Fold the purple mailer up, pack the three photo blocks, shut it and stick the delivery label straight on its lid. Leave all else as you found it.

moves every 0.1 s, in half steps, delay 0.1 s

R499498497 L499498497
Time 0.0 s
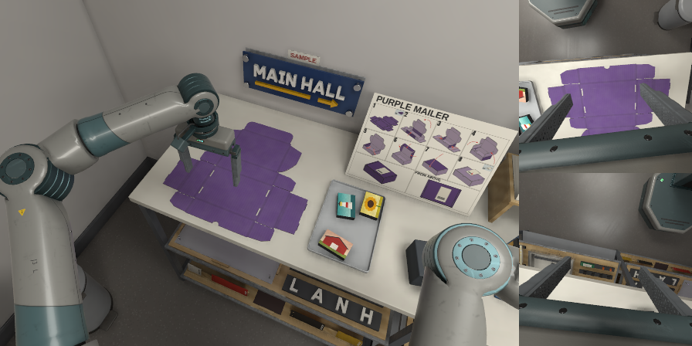C552 R646680248500600500406500533128e577615297 L468670380500600500406500533128e395617338

B501502500
B505509500
B510518500
B515526500
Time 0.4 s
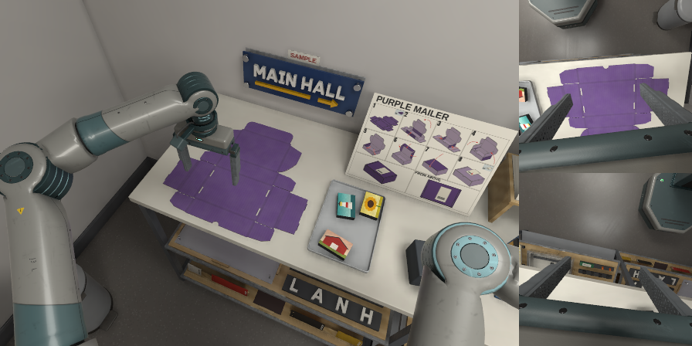C552 R645680250500600500406500533128e576615299 L467669381500600500406500533128e394617340

B519534500
B523541500
B527547500
B530552500
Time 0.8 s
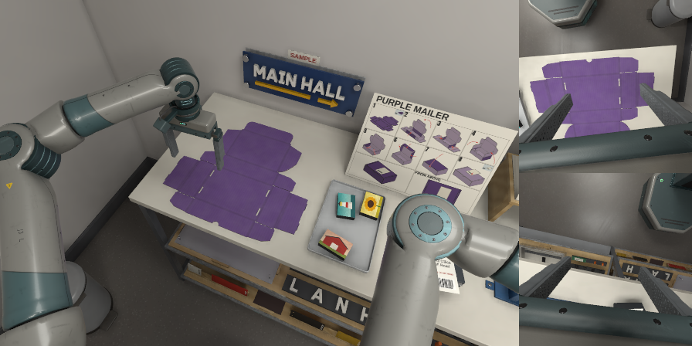C552 R632680264500600500406500533128e565615311 L454670396500600500406500533128e383617352

B531556500
B532558501
B533559501
R499498497 B534559500
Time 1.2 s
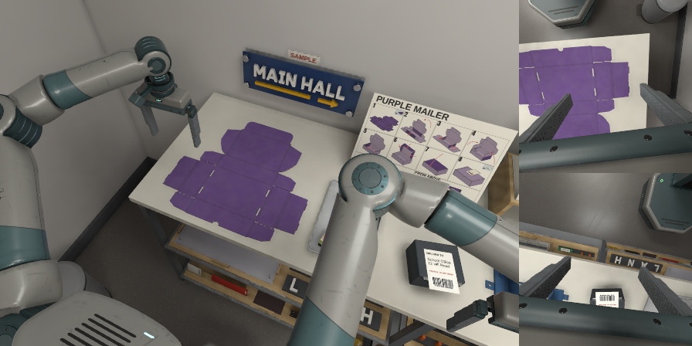C552 R613680286500600500406500533128e547615332 L435670417500600500406500533128e365617373

B533557500
B530554500
B528550500
B525545500
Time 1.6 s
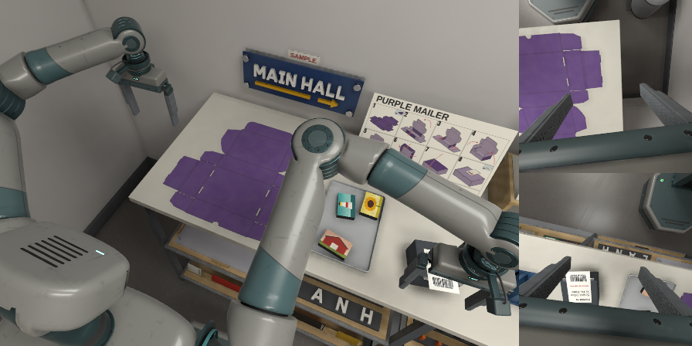C552 R595680308500600500406500533128e529615354 L417670439500600500406500533128e346617394

B522538501
B517531500
B513523500
B508514500
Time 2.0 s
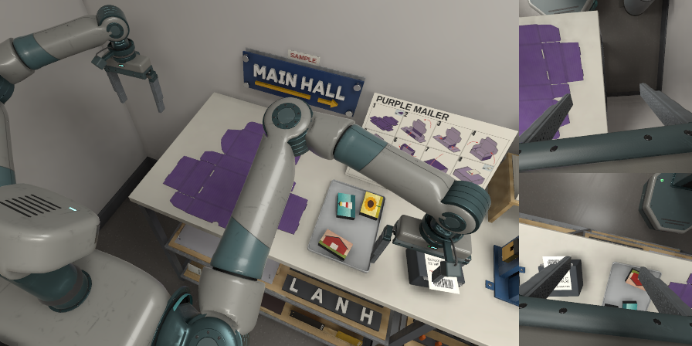C552 R583680321500600500406500533128e516615368 L405670452500600500406500533128e333617409

hold
hold
hold
L501498498
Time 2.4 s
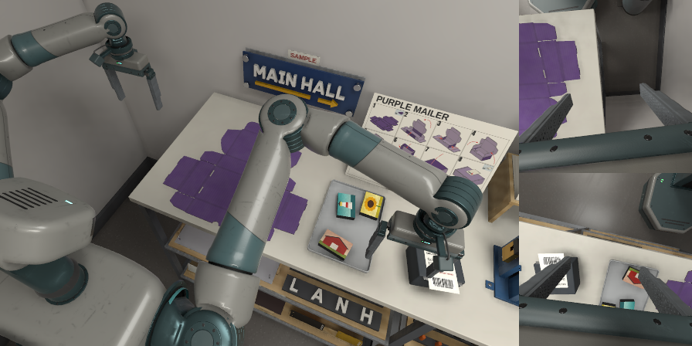C552 R582680323500600500406500533128e513615371 L403670453500600500406500533128e330617412

hold
hold
hold
hold
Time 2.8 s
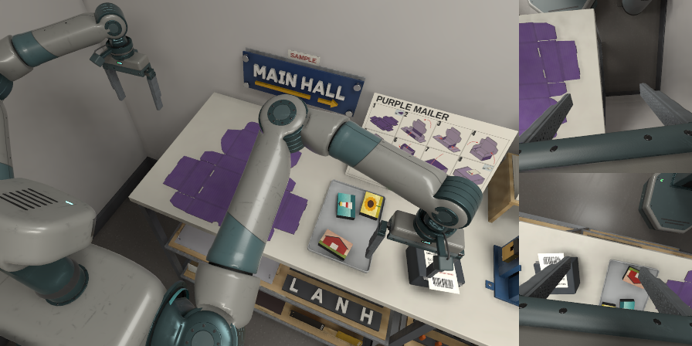C552 R581680323500600500406500533128e513615372 L403670454500600500406500533128e330617412

hold
R556480413477506467460 L539532494501502498460
R608454330450512435460 L579566491499504497460
R630404291428512415460e516590524 L611592486499506497460
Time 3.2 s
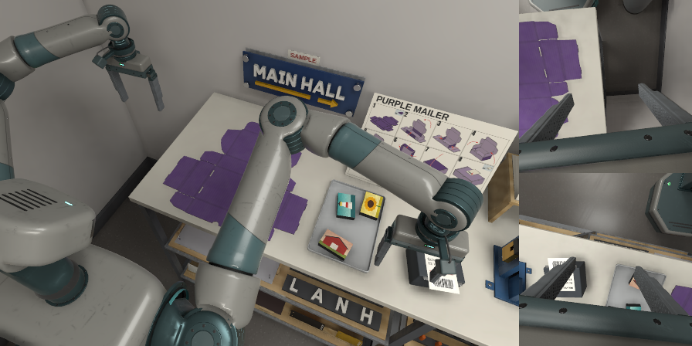C552 R587678315511599492407513535095e513616372 L407673453501600500406501534107e331617413

R615354307419508412500 L617594486499506497483
R582300348414502414500 L615594486500504496500e588542533
R548262385408500416500 L611594486500504496500e590540527
R509232439404498421500 L609594485500504496500
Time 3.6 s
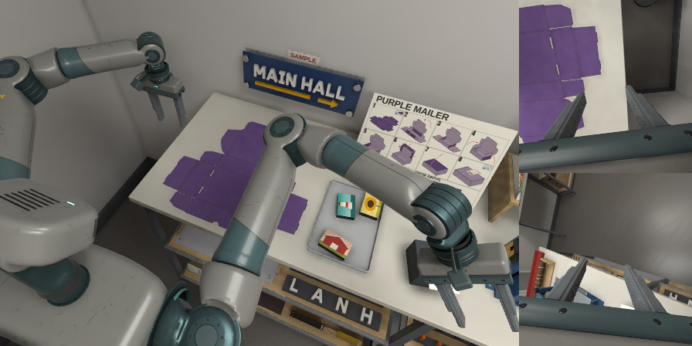C552 R606652282555566449431570517070e516631375 L428691451502600499407502537075e346624419

R475218486401498424500 L609598485500506496500
R443216535402500427500 L602606487500504496500
R411226572404502427500e465626512 L586606489
R380250607410504430500e468630505 L554574494
